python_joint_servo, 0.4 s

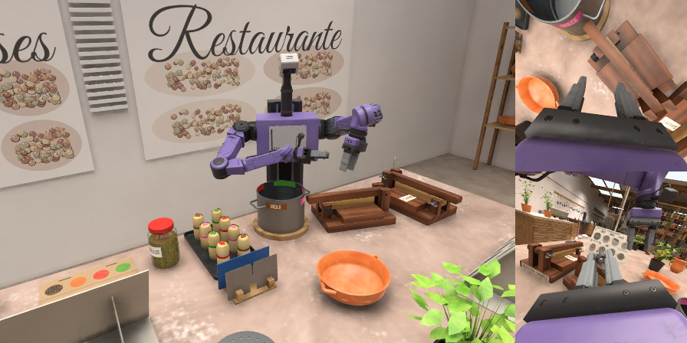R joints 64 26 97 130 -37 55 41, 408 149 239, 60 79 15, 67 -59 45, 18. L joints 120 31 70 61 91 107 -139, 623 196 257, 8 -25 -96, -72 65 -23, 53. Torso joints 634. Base. Camera 1898 -143 752, -93 -1 -37, 0 100 -3
right.servo_j([1.124, 0.449, 1.693, 2.265, -0.644, 0.957, 0.722])
right.gripper.move(0.018)
left.servo_j([2.100, 0.549, 1.216, 1.069, 1.581, 1.869, -2.427])
left.gripper.move(0.053)
torso.move(0.634)
base.move(0.000, 0.000, 0.000)

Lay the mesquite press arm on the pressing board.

right.servo_j([0.981, 0.640, 1.758, 2.283, -1.012, 0.583, 0.928])
right.gripper.move(0.000)
left.servo_j([1.934, 0.545, 1.276, 1.105, 1.617, 1.647, -2.678])
left.gripper.move(0.050)
